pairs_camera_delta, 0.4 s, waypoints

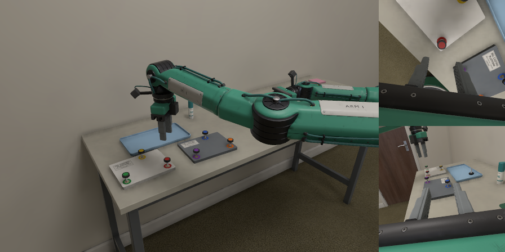R 332 -119 1179, -93 19 -32, -37 -42 83, 40. L -79 24 920, 3 89 46, 29 -45 85, 45. Camera 590, -3 -89 -46

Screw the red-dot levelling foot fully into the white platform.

done
